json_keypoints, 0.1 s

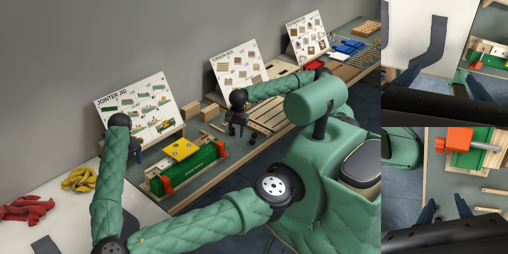R 581 -198 107, 0 0 -100, 93 36 1, 47. L 599 450 272, 0 0 -100, 0 -100 0, 110. Base. Camera -410 1044 1264, 60 -56 -58, -70 -72 -3
{"right": {"points": [580.7, -198.8, 226.5, 549.7, -210.4, 106.4, 612.6, -186.0, 106.7]}, "left": {"points": [598.8, 449.8, 392.4, 598.7, 384.8, 272.4, 598.5, 514.8, 272.4]}, "base": [0.0, 0.0, 0.000]}

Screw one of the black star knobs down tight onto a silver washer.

{"right": {"points": [564.6, -244.5, 208.5, 539.9, -266.8, 88.4, 589.5, -221.0, 88.6]}, "left": {"points": [599.0, 449.7, 392.8, 599.0, 384.8, 272.8, 598.8, 514.8, 272.8]}}
